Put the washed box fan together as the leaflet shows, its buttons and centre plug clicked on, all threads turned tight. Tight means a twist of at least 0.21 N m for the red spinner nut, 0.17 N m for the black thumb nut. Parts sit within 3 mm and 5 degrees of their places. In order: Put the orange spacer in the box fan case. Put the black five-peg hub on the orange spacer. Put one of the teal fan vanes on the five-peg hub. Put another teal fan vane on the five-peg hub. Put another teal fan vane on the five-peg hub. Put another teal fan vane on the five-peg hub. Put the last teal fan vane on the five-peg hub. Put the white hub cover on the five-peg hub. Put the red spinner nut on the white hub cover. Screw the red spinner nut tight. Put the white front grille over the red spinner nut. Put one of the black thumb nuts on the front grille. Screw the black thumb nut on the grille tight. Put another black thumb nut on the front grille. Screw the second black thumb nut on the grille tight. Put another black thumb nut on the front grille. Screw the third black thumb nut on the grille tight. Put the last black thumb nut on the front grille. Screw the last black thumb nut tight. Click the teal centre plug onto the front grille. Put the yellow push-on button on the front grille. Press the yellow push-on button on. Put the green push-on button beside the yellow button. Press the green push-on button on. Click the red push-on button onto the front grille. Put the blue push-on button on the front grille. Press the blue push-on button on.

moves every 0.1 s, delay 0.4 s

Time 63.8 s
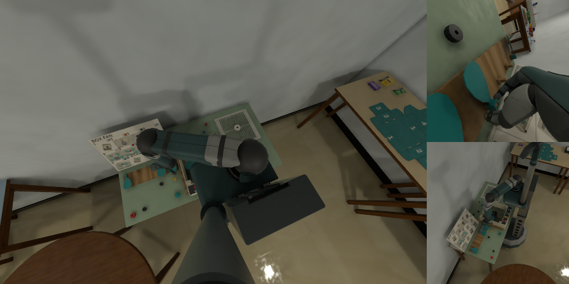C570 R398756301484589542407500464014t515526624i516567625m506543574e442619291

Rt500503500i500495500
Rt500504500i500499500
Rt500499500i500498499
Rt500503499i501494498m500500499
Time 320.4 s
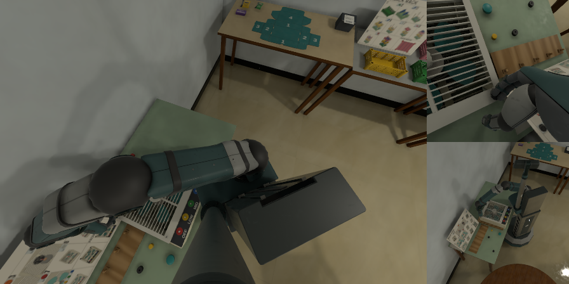C570 R388670233499580560501560420040t515518624i523573625m506573624e457567251

R504508496500562498500m501515503
R502508495500562498500i502518501m501516503
R501509494500562498500i503518501m502516503
R500509494500562498500
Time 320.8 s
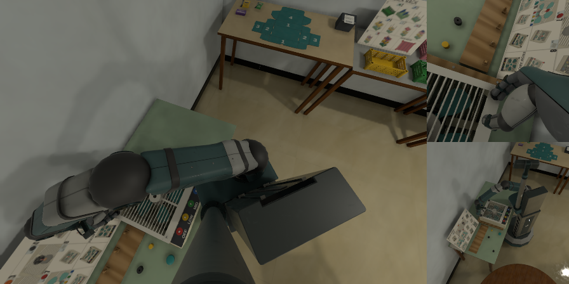C570 R392670232545581538438559448041t515518624i523573625m506574625e456567253

R499509494500562498500
R497510494500561498500i503518500
R496510495500561499500m502515503
R496510496500562499500
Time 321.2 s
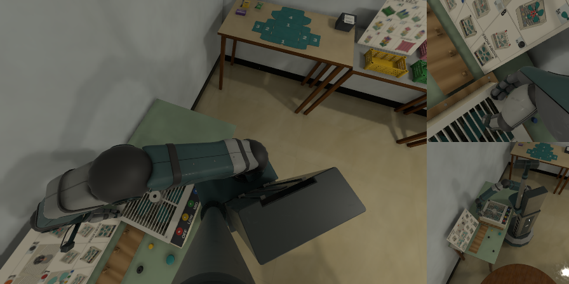C570 R392669228558581488421559515042t515518624i523575625m506575625e457564255

R495510497500562499500i504518500
R494511498500561499500
R494511500500561499500
R495511501500562499500
